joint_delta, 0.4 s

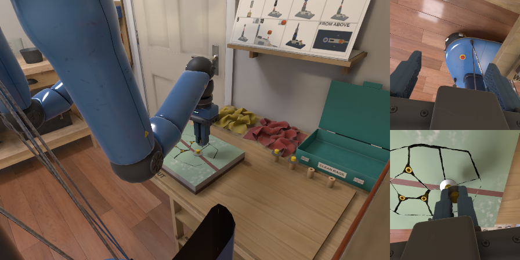R joints -15 6 105 0 -111 12, 451 -120 903, 0 -1 -100, 4 -100 1, 12. L joints 8 -3 117 0 -114 -8, 400 260 911, 0 0 -100, 0 -100 0, 94. Torso joints 741. Base. Camera -60 -523 1318, 66 56 -50, 63 -78 -4

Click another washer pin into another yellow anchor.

R400494505505500602488 L499500500500500501500 B500500500
